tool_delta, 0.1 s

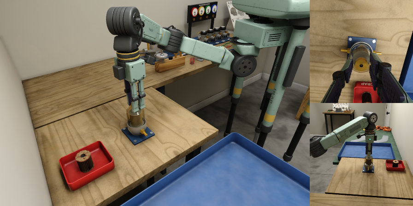R -82 331 523, 0 100 0, 64 0 -77, 33. Base. Camera 463, -2 54 84, 100 5 0

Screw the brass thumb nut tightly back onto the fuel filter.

R500500500500500479482
